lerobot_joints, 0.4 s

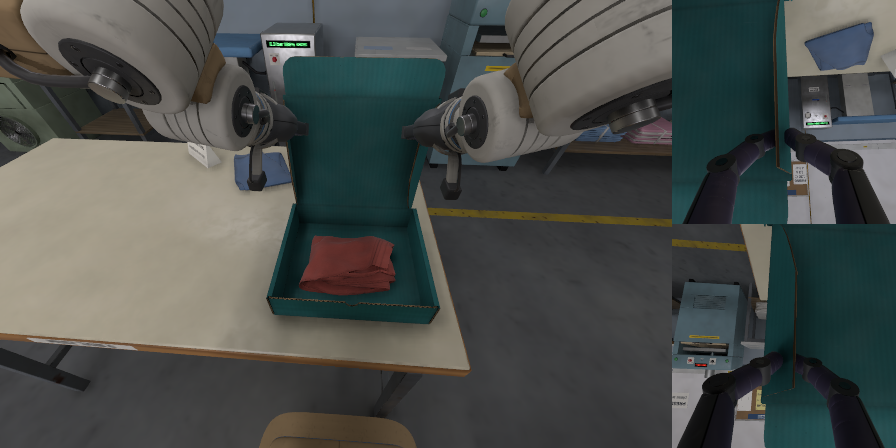R joints 141 9 -114 115 -71 -22 104, 525 -121 260, 87 2 -50, -2 100 0, 1, tips 0 -9 146, 0 8 147. L joints 129 14 -98 113 -85 -28 98, 529 116 260, 87 -4 -50, 5 100 0, 0, tips 0 7 146, 0 -8 146. Torso joints 385. Base. Camera 115 5 456, 70 4 -71, 6 -100 0
{"right_j1.pos": 141.5, "right_j2.pos": 9.3, "right_j3.pos": -113.5, "right_j4.pos": 115.3, "right_j5.pos": -70.8, "right_j6.pos": -22.0, "right_j7.pos": 104.0, "right_grip.pos": 0, "right_thumb_x.pos": 0.0, "right_thumb_y.pos": -9.1, "right_thumb_z.pos": 146.0, "right_index_x.pos": 0.0, "right_index_y.pos": 8.0, "right_index_z.pos": 146.8, "left_j1.pos": 128.9, "left_j2.pos": 13.5, "left_j3.pos": -98.0, "left_j4.pos": 112.9, "left_j5.pos": -84.5, "left_j6.pos": -28.2, "left_j7.pos": 97.9, "left_grip.pos": 0, "left_thumb_x.pos": 0.0, "left_thumb_y.pos": 7.2, "left_thumb_z.pos": 145.8, "left_index_x.pos": 0.0, "left_index_y.pos": -8.0, "left_index_z.pos": 145.7, "t1.pos": 385.3, "forward.pos": 0.0, "left.pos": 0.0, "turn_left.pos": 0.0}

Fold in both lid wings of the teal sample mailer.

{"right_j1.pos": 141.4, "right_j2.pos": 9.2, "right_j3.pos": -113.4, "right_j4.pos": 115.2, "right_j5.pos": -70.5, "right_j6.pos": -21.9, "right_j7.pos": 103.8, "right_grip.pos": 6, "right_thumb_x.pos": 0.0, "right_thumb_y.pos": -13.9, "right_thumb_z.pos": 146.1, "right_index_x.pos": 0.0, "right_index_y.pos": 12.8, "right_index_z.pos": 146.6, "left_j1.pos": 128.8, "left_j2.pos": 13.3, "left_j3.pos": -98.0, "left_j4.pos": 112.6, "left_j5.pos": -84.3, "left_j6.pos": -28.2, "left_j7.pos": 97.6, "left_grip.pos": 4, "left_thumb_x.pos": 0.0, "left_thumb_y.pos": 11.6, "left_thumb_z.pos": 146.1, "left_index_x.pos": 0.0, "left_index_y.pos": -12.5, "left_index_z.pos": 145.9, "t1.pos": 385.2, "forward.pos": 0.0, "left.pos": -0.2, "turn_left.pos": 0.0}
